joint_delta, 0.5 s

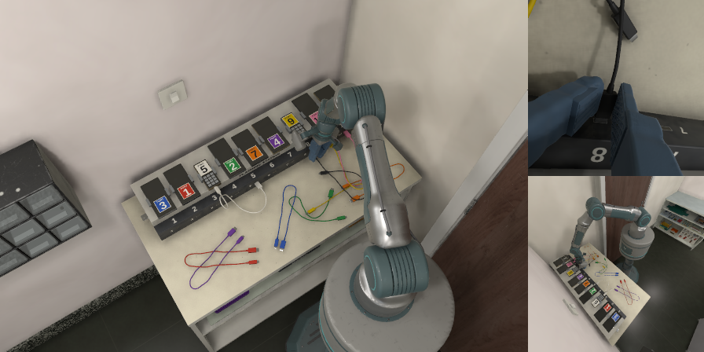R joints 24 67 84 20 34 -41, 586 -197 839, 1 21 -98, 1 98 21, 14. Torso joints 346. Base. Camera -120 429 2403, 42 -24 -88, -55 -84 -3

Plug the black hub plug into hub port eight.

R492511469491508518494 B500500500
